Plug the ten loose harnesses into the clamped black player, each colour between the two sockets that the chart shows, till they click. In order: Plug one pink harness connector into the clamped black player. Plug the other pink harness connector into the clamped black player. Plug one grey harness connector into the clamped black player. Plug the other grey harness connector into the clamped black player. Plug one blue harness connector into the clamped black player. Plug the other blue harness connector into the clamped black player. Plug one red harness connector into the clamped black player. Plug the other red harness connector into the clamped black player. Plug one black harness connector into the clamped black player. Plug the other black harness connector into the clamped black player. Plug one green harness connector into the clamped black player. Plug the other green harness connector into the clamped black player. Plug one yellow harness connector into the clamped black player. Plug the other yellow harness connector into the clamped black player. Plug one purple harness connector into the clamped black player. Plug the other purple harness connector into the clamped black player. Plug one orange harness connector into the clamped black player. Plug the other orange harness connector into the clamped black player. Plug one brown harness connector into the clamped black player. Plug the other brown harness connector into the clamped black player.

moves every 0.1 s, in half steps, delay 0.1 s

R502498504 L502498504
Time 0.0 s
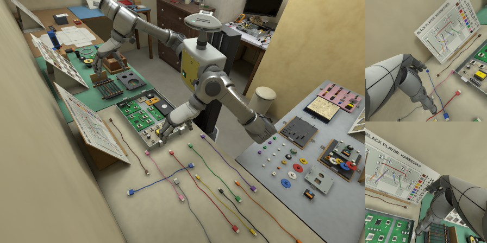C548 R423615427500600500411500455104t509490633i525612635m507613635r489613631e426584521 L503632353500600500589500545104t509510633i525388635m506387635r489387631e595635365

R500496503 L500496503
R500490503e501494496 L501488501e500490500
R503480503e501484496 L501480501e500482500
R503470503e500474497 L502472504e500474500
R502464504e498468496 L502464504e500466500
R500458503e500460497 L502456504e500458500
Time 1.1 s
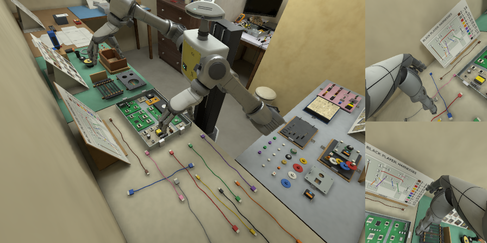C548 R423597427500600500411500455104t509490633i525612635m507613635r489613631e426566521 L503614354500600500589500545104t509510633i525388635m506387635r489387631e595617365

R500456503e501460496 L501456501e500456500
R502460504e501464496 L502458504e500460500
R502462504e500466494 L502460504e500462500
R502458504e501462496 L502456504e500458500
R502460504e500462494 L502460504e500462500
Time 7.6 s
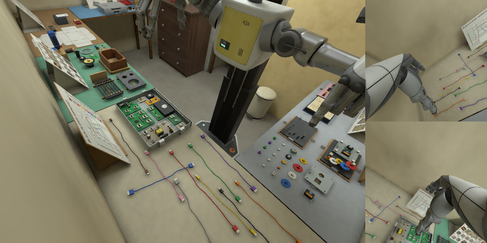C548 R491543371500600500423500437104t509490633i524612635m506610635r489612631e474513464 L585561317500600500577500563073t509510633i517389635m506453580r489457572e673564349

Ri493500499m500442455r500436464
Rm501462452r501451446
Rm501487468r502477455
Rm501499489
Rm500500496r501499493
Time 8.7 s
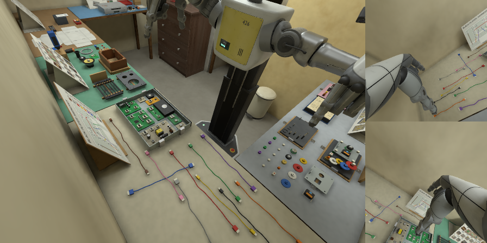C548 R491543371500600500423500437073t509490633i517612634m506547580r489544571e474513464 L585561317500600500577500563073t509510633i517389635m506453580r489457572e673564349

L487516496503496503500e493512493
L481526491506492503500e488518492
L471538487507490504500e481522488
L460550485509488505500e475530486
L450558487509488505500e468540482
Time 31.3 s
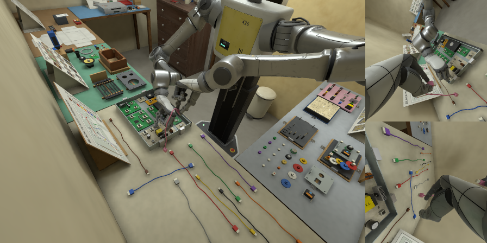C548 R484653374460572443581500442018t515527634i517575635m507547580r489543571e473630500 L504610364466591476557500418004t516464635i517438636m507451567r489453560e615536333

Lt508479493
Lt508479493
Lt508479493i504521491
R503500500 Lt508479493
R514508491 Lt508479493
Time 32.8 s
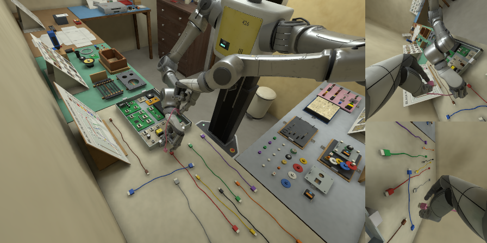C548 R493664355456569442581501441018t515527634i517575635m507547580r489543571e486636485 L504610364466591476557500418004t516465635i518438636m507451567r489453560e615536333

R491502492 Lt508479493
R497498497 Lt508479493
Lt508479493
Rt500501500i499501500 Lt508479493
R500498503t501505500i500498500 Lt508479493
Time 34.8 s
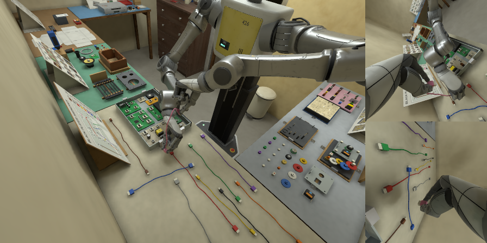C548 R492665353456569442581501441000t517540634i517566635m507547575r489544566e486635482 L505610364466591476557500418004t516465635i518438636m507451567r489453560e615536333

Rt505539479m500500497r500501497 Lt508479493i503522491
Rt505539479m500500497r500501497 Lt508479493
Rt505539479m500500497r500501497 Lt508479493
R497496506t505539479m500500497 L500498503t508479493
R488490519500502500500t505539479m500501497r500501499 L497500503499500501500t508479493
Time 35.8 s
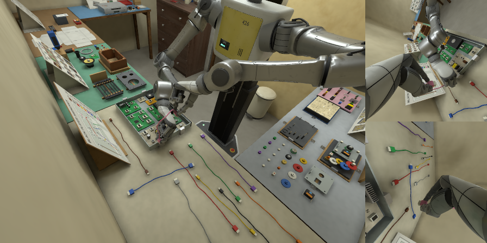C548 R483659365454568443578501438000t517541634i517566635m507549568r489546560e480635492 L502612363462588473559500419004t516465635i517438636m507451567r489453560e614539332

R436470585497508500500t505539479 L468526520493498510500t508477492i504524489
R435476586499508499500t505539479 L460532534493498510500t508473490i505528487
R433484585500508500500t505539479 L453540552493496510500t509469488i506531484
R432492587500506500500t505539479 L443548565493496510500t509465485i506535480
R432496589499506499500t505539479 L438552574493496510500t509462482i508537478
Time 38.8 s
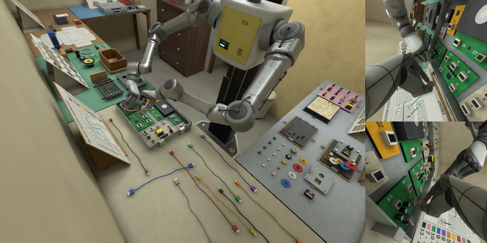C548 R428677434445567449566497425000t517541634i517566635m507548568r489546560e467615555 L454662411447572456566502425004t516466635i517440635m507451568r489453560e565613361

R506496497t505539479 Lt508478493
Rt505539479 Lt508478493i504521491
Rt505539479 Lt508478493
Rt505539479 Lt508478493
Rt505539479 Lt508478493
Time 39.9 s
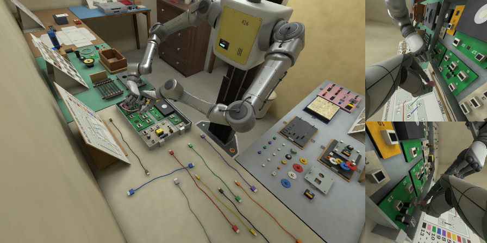C548 R428678434445566449565495424000t517541634i517566635m507548568r489546560e468615555 L454662411447572456566502424004t516465635i518439636m507451568r489453560e565613360

R503506500t505539479 Lt508478493
R503506500t505539479 Lt508478493
R503506500t505539479 Lt508478493
R503508500t505539479 Lt508478493
R503510500t505539479 Lt508478493
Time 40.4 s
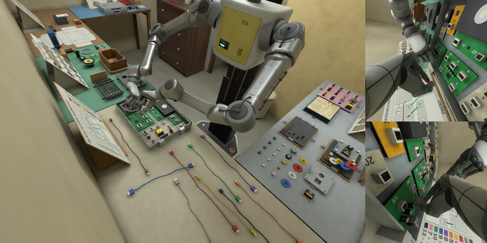C548 R428680434445566448565495424000t517541634i517566635m507548568r489546560e468616555 L454662411447572456566502424004t516465635i518439636m507451568r489453560e565613360

R503512500t505539479 Lt508478493
Rt505539479 Lt508478493
R503510500t505539479 Lt508478493
Rt505539479 Lt508478493
Rt505539479 Lt508478493
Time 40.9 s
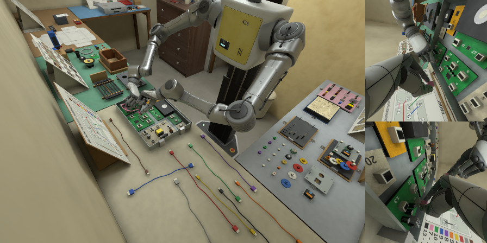C548 R428681434445565448565495424000t517541634i517566635m507548568r489546560e468616554 L454662411447572456566502424004t516465635i518439636m507451568r489453560e565613360

R503510500t505539479 Lt508478493
R503514500t505539479 Lt508478493
R503516500t505539479 Lt508478493
R501518499t505539479 Lt508478493
R501514499t505539479 Lt508478493
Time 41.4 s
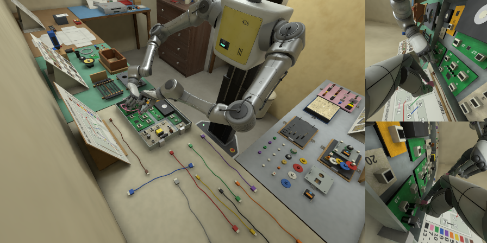C548 R428681434445565448565495424000t517541634i517566635m507548567r489546560e468616554 L454662411446572456566502424004t516465635i518439636m507451568r489453560e565613360

R504512501t505538479 Lt508478493
Rt505538479 Lt507478493
Rt505538479 Lt507478493
Rt505538479 Lt507478493
Rt505538480 Lt507478493
Rt505538480 Lt507478493
R504508501t505538480 Lt507478493
R504502501t505538480 Lt507478493
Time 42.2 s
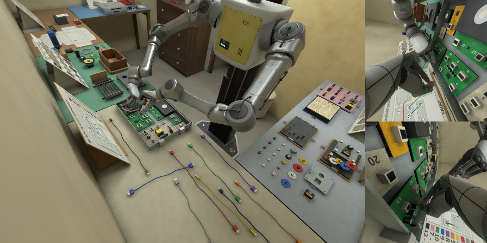C548 R428682434445565448565495424000t517541634i517566635m507548567r489546560e468616554 L454662411447572456566502424004t516465635i518439636m507451568r489453560e565613361

R503498500t502522491i504477491 Lt507478493
Rt500502499i500498499 Lt507478493
Rt500499500i499500500 Lt507478493
Ri499500500 Lt507478493
R503498500i500500499 Lt507478493
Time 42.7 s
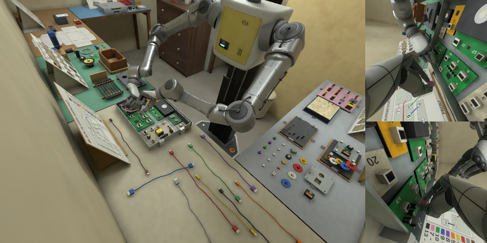C548 R428682434445566449565495424003t517539634i517568635m507548567r489546560e468616554 L454662411447572456566502424004t516465635i518439636m507451568r489453560e565613360

Rt500499500 Lt507478493
Rt499496500i500503500 Lt507478493
Rt498490500i500505500m500499505r500498505 Lt507479493
Rt499492500i500506500r500497507 Lt507479493
Rt499496500i500502500m500499508r500498508 Lt507478493
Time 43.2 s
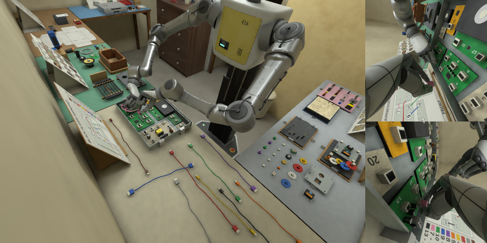C548 R428682434445566449565495424012t516532634i516573635m507548570r489545563e468616554 L454662411447572456566502424004t516465635i518439636m507451568r489453560e565613360

R506494503i500499500m500500505r500499506 Lt507478493
R512488505i500497500m500500506r500500504 Lt507479493
R517476511i500497500m500499504 Lt507479493
R522460515m500500502 Lt507479493
R521446522m500500502 L499498504t507479493
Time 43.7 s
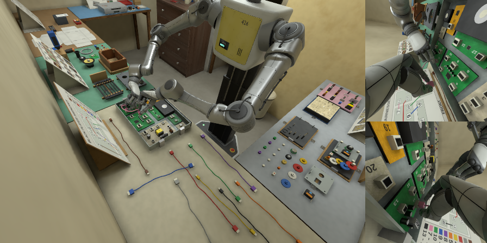C548 R430678436445566449565495424013t515530634i517572635m507546579r489543571e469617556 L454662411447572456565502424004t516465635i518439636m507451568r489453560e565613360

R514434526503500500500 L491500510t507479493
R499434534504500498500e490454532 L477504519t507479493
R476448544508502497500 L458510532t507479493
R460464547510502495500 L448518542t507477492i504523489
R454478542510502495500 L447526543t507477492
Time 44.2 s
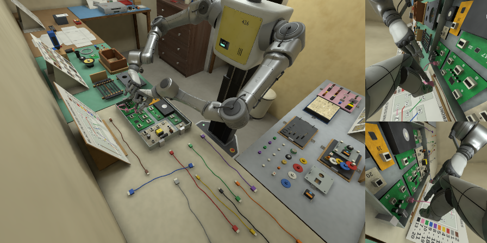C548 R428664445445569452564498423013t515530634i517572635m507546580r489543571e469608566 L447664416447572456565502424004t516465635i518439636m507451568r489453560e560614365

R462486533 L456534536t507472490i505527487
R478492518504500498500 L474538522t508468488i505530484
R492494509 L491534510t508464485i506533482
L500528503t509460482i508536479
L501518501t508466486i507531484r500500499
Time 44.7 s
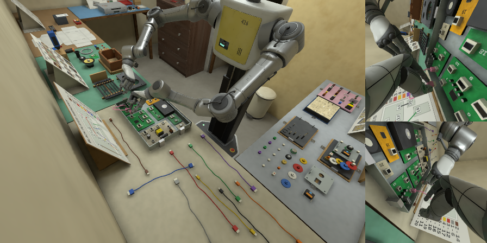C548 R421662451447572455564499423012t515530634i517572635m507546580r489543571e464595567 L438673423447572456566502425004t516466635i517440635m507451568r489453560e553619378

L503508500t507474491i504523489m500500499
Lt507478493i504520491
Lt507478493
Lt507478493
Lt507478493m500500501
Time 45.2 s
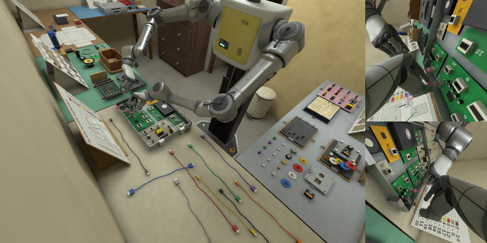C548 R421662451447572455564499423012t515530634i517572635m507546580r489543571e464595567 L438675423447572456565502424004t516466635i517440635m507451567r489453559e553621380

Lt507478493r500500501
L500500500t507478493
L499504499504496496500t507478493
L499506499507496495500t507478493
L500506500t507478493
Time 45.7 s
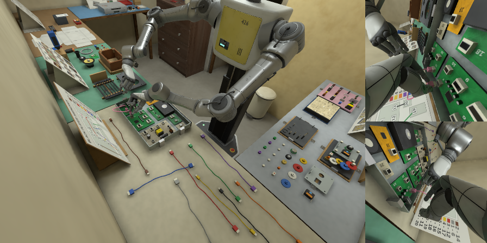C548 R421662451447572455564500423012t515530634i517572635m507546580r489543571e464595567 L438676423449574457567503426004t516466635i518440635m507451568r489453560e553621381

L503506500t507478493
L503506500t507478493
L503506500t507478493
L503506500t507478493
L501508499t507478493
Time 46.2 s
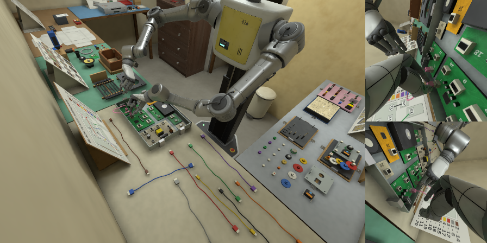C548 R421662451447572455564500423012t515530634i517572635m507546580r489543571e464595567 L438678423449575457567503426004t516466635i518440635m507451568r489453560e553622382

L500510497t507474491i504524489
L500510497t508469488i506528486
R501498499 L500510497t508465486i506531483
Lt508462483i507534480
Lt509458480i509537477
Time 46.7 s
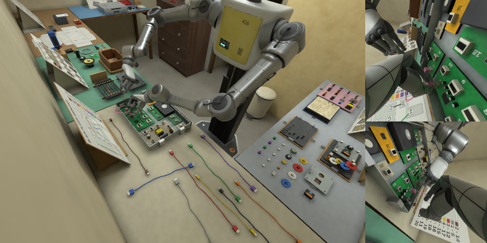C548 R421662451446572455564500423012t515530634i517572635m507546580r489543571e464595567 L438679423449574457567503426004t516466635i518440635m507451568r489453560e553623382

Lt509456479i509538476
L500510497
L498514496
L498518496
L497518494t506455477i508536478
L497516494t506455477
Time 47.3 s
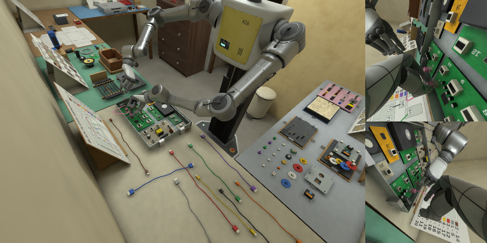C548 R421662451446572455564500423012t515530634i517572635m507546580r489543571e464595567 L438680423449574457567503426004t516466635i518441635m507451568r489453560e553623383

L501510496t506455477
L501510499t506456478i508537478
L500510497t506456478
Lt506456478
Lt506456478
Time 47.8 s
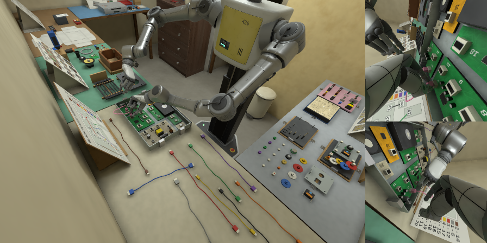C548 R421662451446572455564500423012t515530634i517572635m507546580r489543571e464595567 L438681423449574457567503426003t516465635i518440635m507451568r489453560e553624383

Lt506456478
L500506497t506456478
L501502499t506456478
L501498499t503474491i504522490e494492497
Lt500498499i500502499
L503500500500500500500t500501500i499500500
L503500500i499500500
Lt500499500i500499500
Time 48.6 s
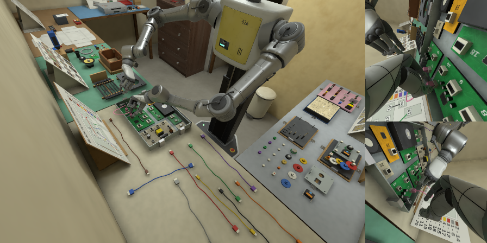C548 R421662451447572455564500423012t515530634i517572635m507546580r489543571e464595567 L438680423449575457567503426006t516467635i517439635m507451568r489453560e553623382

Lt500500499
Lt500503499i500496499
Lt499505499i499491499m500502504r500502505
Lt500503500i499491500m500501504r500503507
Lt500501500i499495501m499501508r500503507
Rt499496500i499504500 L504494501t500498500m499500504r500501505
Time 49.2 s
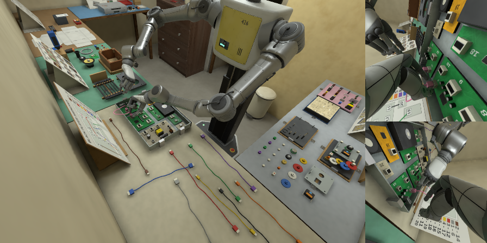C548 R421662451447572455564500423012t515530634i517572635m507546580r489543571e464595567 L438681423449575457567503426015t515472634i517430635m507452571r489455565e553623382

Rt499495500i499505500 L510488507r500500504
Ri500504500 L517476511m500500502
L525460514
Rt500499500 L530444514503498500500m500500502
L534436504507494498500m500500502
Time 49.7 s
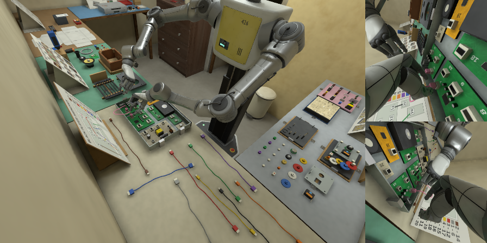C548 R421662451447572455564499423020t514525634i516576635m507547581r489543571e464595567 L441676425449575457567503426013t515470634i516428636m507453576r489456571e554622380

R510488495 L536436487514490497500t500503500i500497500m500500502
R518468486500496500500 L537442466520486496500m500500502
R530450476503492500500 L540450450525482496500i500498500m500500502e534484447
R542436466503490500500 L540454439529480494500m500500502e541484446
R555436455501490499500 L539458433531480493500
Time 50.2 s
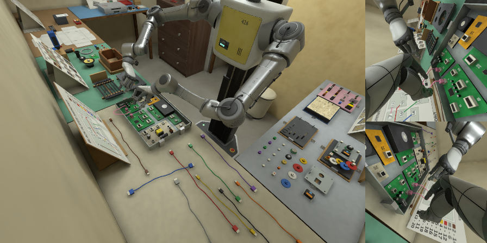C548 R424656449448572454566500425020t514525634i517576635m507547581r489543571e463593567 L450661420455581464574512434017t515473634i516426636m507453579r489456571e561618368

R564448448501490499500 L541466432531480493500
R572464439500490500500 L545472427531478496500
R581478433500490500500 L549484420529478494500
R583486430501490499500 L551496414529480494500
R585488428501490499500 L554506408529480494500
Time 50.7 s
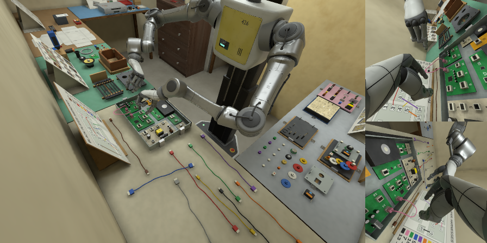C548 R441645434452573451572500431020t514525634i517576635m507547581r489543571e460597560 L461653402464591481586524454017t515473634i516426636m507453580r489456571e577616355

R585488428499490499500 L558510404529480494500
R585490431499490499500 L559512405529480494500e582482461
R583490433500492500500 L559514405529480494500
R581490433501492499500 L559514405529480494500
R575490439501492499500 L559514405529480494500
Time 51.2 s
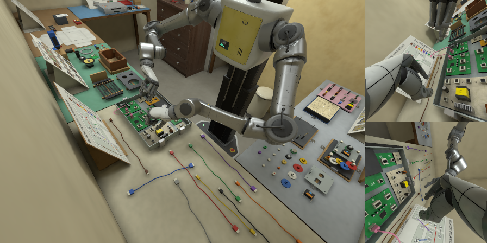C548 R463642415457574447578500437020t514525634i517576635m507547581r489543571e460610543 L477656378471596501593529479017t515473634i516426636m507453580r489456571e599613345

R561490451500492500500 L558512404529482494500
R544494467e505522453 L558514404529480494500
R521498486e505514477 L558514407529480494500
Re502504491 L558514410529480494500
L558512407529480494500
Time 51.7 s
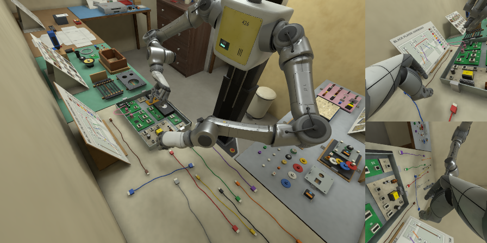C548 R476641404460574446581500441020t514525634i517576635m507547581r489543571e461617529 L492661353473594523596527504017t515473634i516426636m507453580r489456571e617603338

R500498503 L558516407529480494500
L555516410528480493500
L550518418528480493500
L545522433531480493500
L540528444532480494500
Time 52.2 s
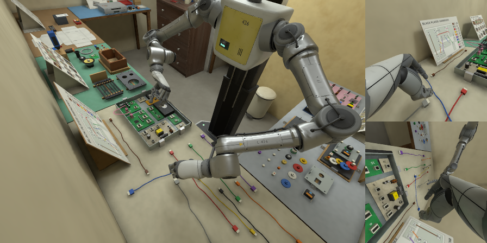C548 R476641404461574446581500441020t514525634i517576635m507547581r489543571e461617529 L507665329471586542594519528017t515473634i516426636m507453580r489456571e623590334

L535532450531480493500
L529536456528482493500
L525536463524484495500
L519534474518486498500
L511528485510492498500
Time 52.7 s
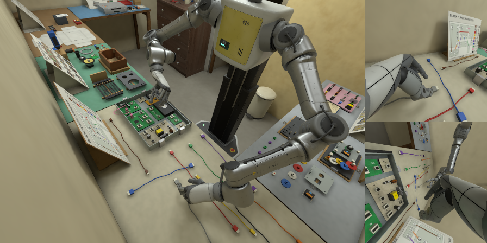C548 R476641404461574446581500441020t514525634i517576635m507547581r489543571e461617529 L515674316466574558588504547017t515473634i516426636m507453580r489456571e624601338

L507520493504496498500
hold
hold
hold
hold
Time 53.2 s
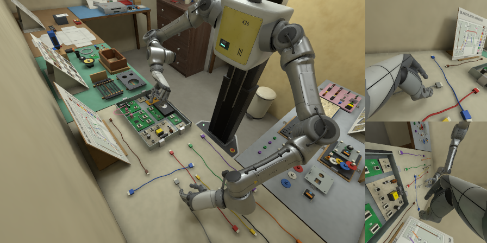C548 R476641404461574446581500441020t514525634i517576635m507547581r489543571e461617529 L517678314464571561586500550017t515473634i516426636m507453580r489456571e623605339

hold
L500498503
R497500506 L499498504
L499496507
hold
hold
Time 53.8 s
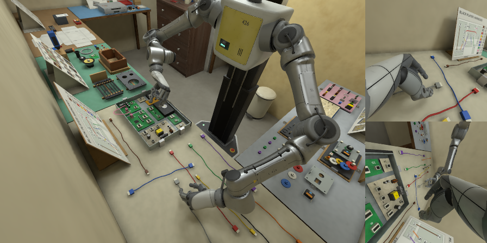C548 R476641404460574446581500441020t514525634i517576635m507547581r489543571e461616529 L517678315464571561586501550017t515473634i516426636m507453580r489456571e623605339

L492504512
L481510521e479504500
L473516530
L469518534500498500500
L469518534
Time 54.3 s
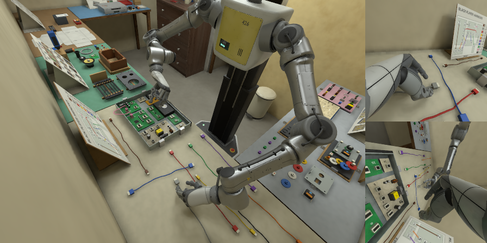C548 R476641404460574446581500441020t514525634i517576635m507547581r489543571e460617529 L512681319464571561586500550017t515473634i516426636m507453580r489456571e620606339

L474518528
L483516522500500500500
L491516516
L498516509
L500516506
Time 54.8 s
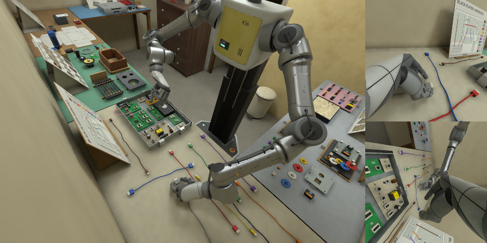C548 R476641404461574446581500441020t514525634i517576635m507547581r489543571e460616529 L507686324464571561586500551017t515473634i516426636m507453580r489456571e616609341

L500512503
L499506504
L499502504
Lt501498500i500502500
Lt501495500i500505500
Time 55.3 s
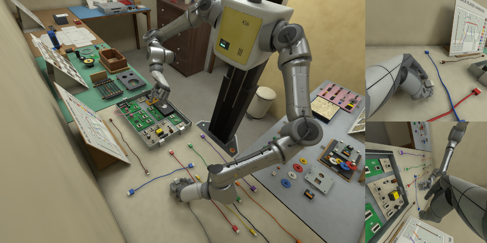C548 R476641404460574446581500441020t514525634i517576635m507547581r489543571e460616529 L507689324464571561586500551017t515473634i516426636m507453580r489456571e615612342

Li500505500
Lt501495500i500506500
Lt501495500i500506500
Lt501495500i501506500
Lt501495500i501506500
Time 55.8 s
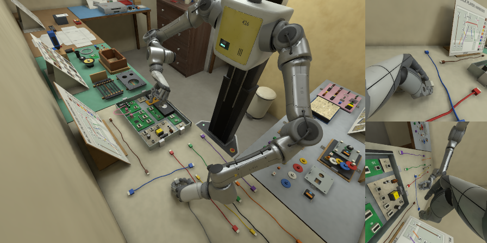C548 R476641404461574446581500441020t514525634i517576635m507547581r489543571e460616529 L507689324464571561586500551009t515469635i517434636m507453580r489456571e615612342

Lt501492498i501508498
Lt503476491i504522490m500500497r500500498
Lt505462483i507535481r500500497
Lt505458480i507537478m500500496r500500497
Lt505459480i506538478m500500497r500500497
